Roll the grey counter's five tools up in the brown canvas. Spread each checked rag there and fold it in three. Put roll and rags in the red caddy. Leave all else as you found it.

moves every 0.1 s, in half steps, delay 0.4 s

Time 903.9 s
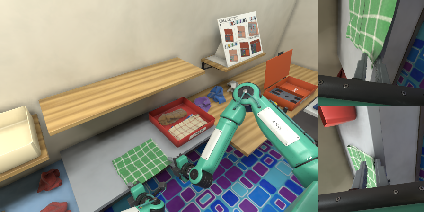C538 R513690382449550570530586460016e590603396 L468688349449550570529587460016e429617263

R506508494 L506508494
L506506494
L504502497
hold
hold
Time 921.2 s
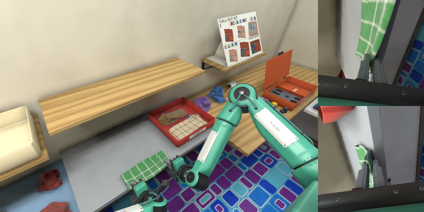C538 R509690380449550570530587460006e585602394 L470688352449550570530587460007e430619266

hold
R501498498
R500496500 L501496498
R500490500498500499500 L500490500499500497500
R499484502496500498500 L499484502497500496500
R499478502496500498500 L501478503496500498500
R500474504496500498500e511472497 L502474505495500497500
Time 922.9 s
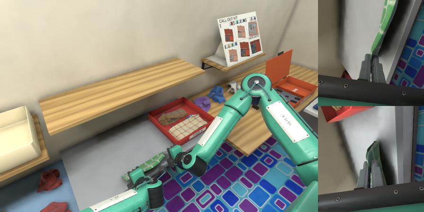C538 R507676383453560565535580452004e594590393 L469675355453560565536580452004e430606263

R521454550492500494500 L524454549492500494500
R524456549492500494500 L525454552492500494500
R527460551494500494500 L527460551492500494500e530474545
R533466554494500494500 L532466551494500494500e532478546
R539476555495500497500 L537474554e534488552
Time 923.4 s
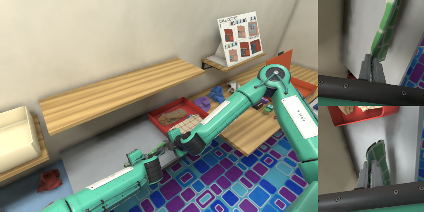C538 R508663392456568559540574445003e607581392 L469662364456568559540574446004e434596266

R544486555496500498500 L544486555498500499500e538498561
R548492555 L548492555498502499500e540502562
R550494556499502497500e561538517 L549494553498502499500e542504558
R549496553 L547494552499500497500e544504557
R548496555498500499500 L548494555499500497500
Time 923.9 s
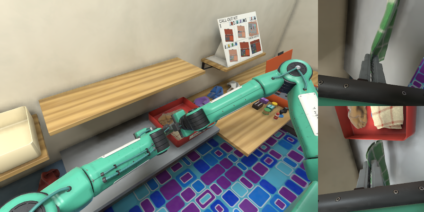C538 R517654409460574554543568441003e626578393 L479652381460573555544568441004e445590282

R548494555498500499500 L549494553
R549494553498500499500e550532504 L547496552498500499500
R547494552499500497500e549540506 L546496554
R547496552 L548494555
R547496552498500499500 L545496551499500497500
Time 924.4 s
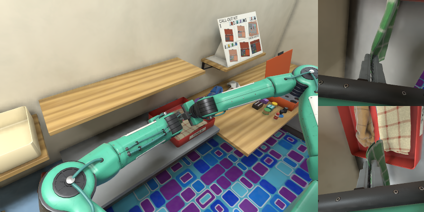C538 R529653423461575554544566440003e640584395 L490651395461575553545566440004e455590295

R545496551 L543496547
R538498547 L537498545e554514540
R534502543499500497500 L534502543e554510535
R531504539 L531504539e548518532
R528506537 L526506536500502500500
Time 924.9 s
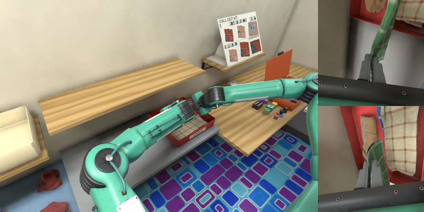C538 R542652439462576552545565439003e654592394 L504651411462577552546564439004e469593309

R524508535 L524508535
R524506535 L525508534
R523508530e504506500 L523510530
R517512523 L516512525
R508516515 L509516516
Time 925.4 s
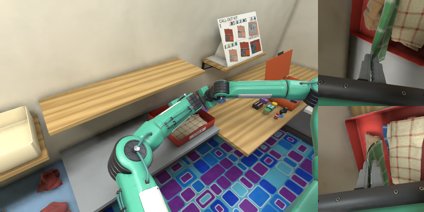C538 R553654453462577552546564438003e660597394 L514652425462577551546564438004e485598319

R502520510e493522510 L502520510
R497520505e495524509 L497520505
R499516502e496520507 L497518501
R498510499 L499512497
hold
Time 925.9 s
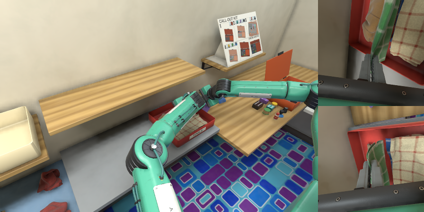C538 R557657460462577552546564438003e661599394 L519656432462577552546564438004e492603324

R499498497
L499498497
hold
hold
hold
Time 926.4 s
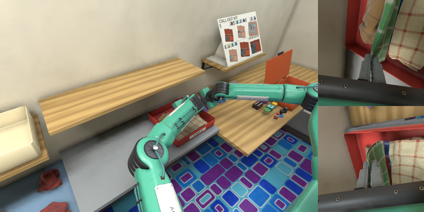C538 R557662462462577552546564438003e661603395 L518660434462577552546564438004e492606324

hold
R498496495
R497496494 L498496495
hold
hold
hold
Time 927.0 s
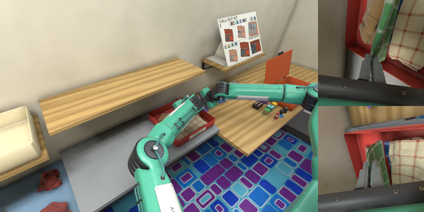C538 R557662461462577552546564438003e661603395 L518661434462577552546564438004e492606324

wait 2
L500500496
R499502497 L500502496
R501506498 L499506497
R501510498 L499510497
R502514496 L500514496
R503518495499502502500 L503516495
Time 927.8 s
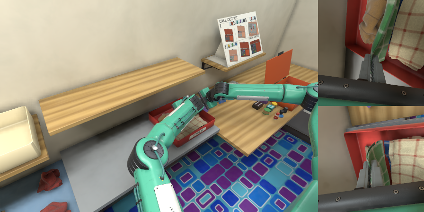C538 R556662461462577552546564438003e661603395 L518661433462577552546564438004e492606324

R505516491498502499500 L505516491498500499500
R506514489496500498500 L507516488496500498500
R507514486495500497500 L507516483495498497500e505508503
R509514482495500497500 L509514482495498497500e504504500
R510512481496500495500 L512512481496500495500
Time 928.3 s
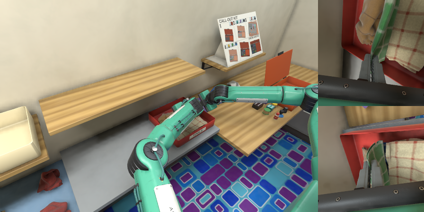C538 R557666461462577552545564437003e661604395 L518665433463577552546564438004e492608325

R513514480494500494500 L513514480494500494500
R510514481492500494500 L511516479492500494500
R510514481492500494500 L510514481492500494500
R510514481494500494500 L509514482493500496500
R512516481491500495500 L511516483491500495500
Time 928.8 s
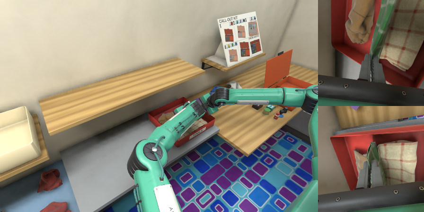C538 R560671457465580548547560435003e662605395 L521669429465580548548560436004e491609325

R509516482491500495500 L511516483492500494500
R507516486492500494500 L508516484492500494500
R507516486492498494500 L507516486492500494500
R507514488494498494500 L507514488494500494500
R506512489496500495500 L506512489496500495500
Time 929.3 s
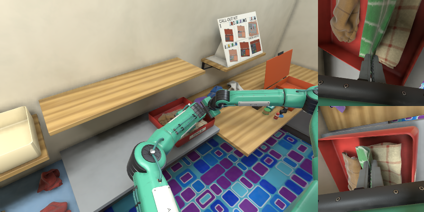C538 R563676453469585542550552430003e663606395 L524674425469585542551552431004e491611325

R505510491496500495500 L503510490495500497500
R502508492e492496503 L502510492
R501506494498500499500 L503508495
R500502496
L500498496
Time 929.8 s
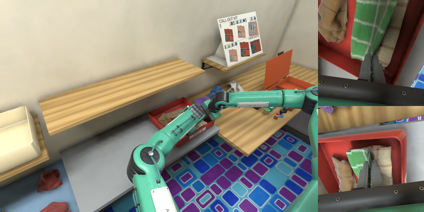C538 R565680450473589536553545428003e663607395 L526679422473589536553545428004e490614325

R501498498 L500498496499500497500
hold
hold
hold
hold
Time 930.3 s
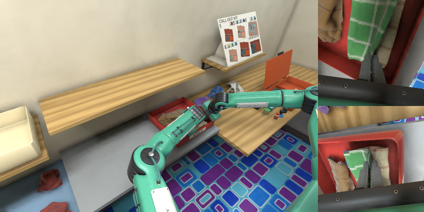C538 R565682450474590535553544427003e662607396 L527681422473590535553544428004e490615325

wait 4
R500498496498500499510 L500498496500502500510
R500500496496500498512 L500500496496502498512
R501500494492500494500 L501500494492500494500e511506506
R502500492486500488500 L504500493485500490500
R505498491481500485500 L506500489481502485500
R507498488477500483500 L507500486477502483500
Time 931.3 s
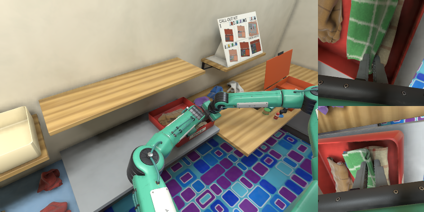C538 R565682449474590534553543427015e662607396 L527681421475591534553542427016e490616325

R507496486477500483500 L507496486479500484500
R505492487481500485504 L508490489481500485505
R506484489488500489500 L506484489487500491500
R503476490494500494500 L505478491496500495500
R503468495500500500500 L501468494502500501500
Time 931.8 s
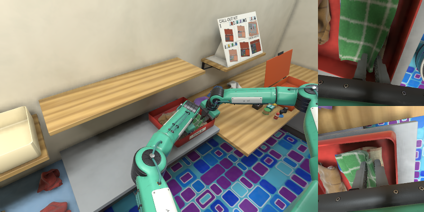C538 R567682447487598517558521421015e655605398 L528681419487598517557521421016e493619327

R502460496506500506510e513486493 L500462496506500506510e502474496
R504452493513500509500 L502454492511500508500
R506448489515500510500 L506448489515500510500
R507442488517500511500 L507442488517500511500
R508438484519500512510 L508438484519500512510
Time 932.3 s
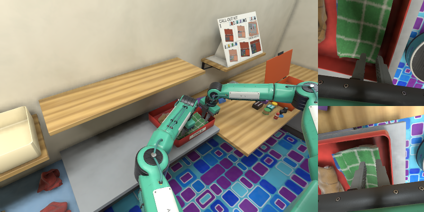C538 R567677446491599512558515420029e653603398 L529676418491599512558515420030e494618327

R510436481519500512500 L510436481518498514500
R514434478517500511500 L514434478516500513500e497448485
R518434475515500510500 L516432474515500510500e499448486
R516434474512500511500 L517432473513500509500e501452485
R513442475511500508500 L515442476511500508500
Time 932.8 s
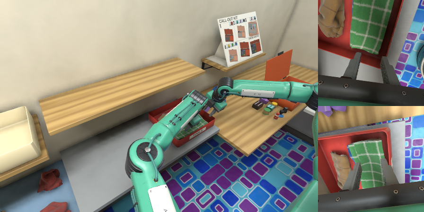C538 R570660443479594528555535425039e667600392 L532659415479593529555536424041e489604323

R513452480511500506500e525496484 L511454479508500506500
R507468486 L507470486504500505500
R502484492502500501500 L504484493504500502500
L500494496
hold
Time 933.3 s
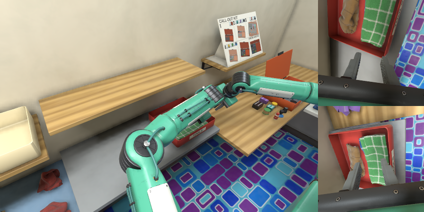C538 R574645437472588539552548429039e676600387 L536644409471588539551548429041e488592319

R500496496
hold
hold
hold
R502498496500500500520 L497498494500500500519
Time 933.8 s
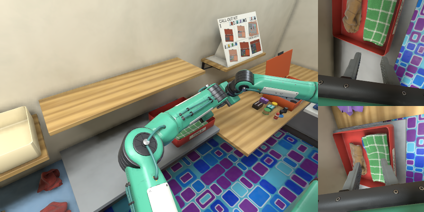C538 R574642437471587540551550430039e678600385 L536641408470586541551550430041e488589318

R504498493 L494496486
R507496488502500501500 L488494471502500501500
R509494482503500504500 L481492454
R514490473 L475490440504500502500
R522490467504500502500 L471490430
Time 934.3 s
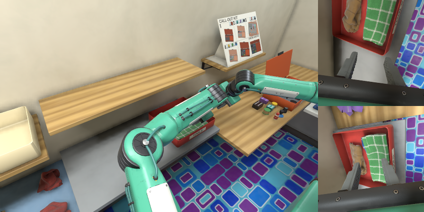C538 R575642436471587540551550430054e679600385 L536641408470586541551550430060e488589318

R527490462505500503500 L469490427502498501500e453478461
R528488460 L469490427501498503500
R529488459504500502500 L469490425503500504500
R529490459504500502500 L468492424
R525490461503500504500 L467492426502500501500
